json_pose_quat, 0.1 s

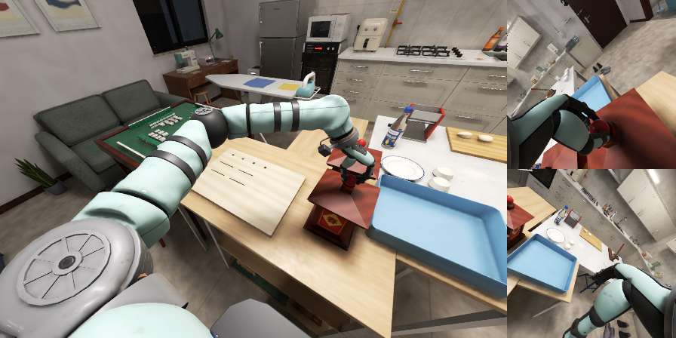R 378 -323 427, -1 0 -100, 92 -40 -1, 81, tips 13 -10 103, 18 89 104, 3 90 105. L 541 7 244, 0 -1 -100, -21 98 -1, 19, tips 21 -21 104, 20 -55 105, 4 -51 104. Base. Head 33 38. Camera 123 46 609, 59 43 -69, 54 -84 -6
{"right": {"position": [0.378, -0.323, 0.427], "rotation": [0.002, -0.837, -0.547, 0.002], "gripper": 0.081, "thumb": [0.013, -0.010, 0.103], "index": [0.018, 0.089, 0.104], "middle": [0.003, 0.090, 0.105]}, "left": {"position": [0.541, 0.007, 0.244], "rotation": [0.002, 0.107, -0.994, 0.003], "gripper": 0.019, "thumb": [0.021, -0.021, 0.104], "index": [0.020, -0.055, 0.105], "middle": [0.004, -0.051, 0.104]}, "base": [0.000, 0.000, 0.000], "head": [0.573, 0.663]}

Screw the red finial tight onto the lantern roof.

{"right": {"position": [0.379, -0.323, 0.427]}, "left": {"rotation": [0.002, 0.100, -0.995, 0.003], "gripper": 0.004, "thumb": [0.013, -0.048, 0.094], "index": [0.017, -0.037, 0.099], "middle": [0.005, -0.045, 0.102]}, "head": [0.571, 0.661]}
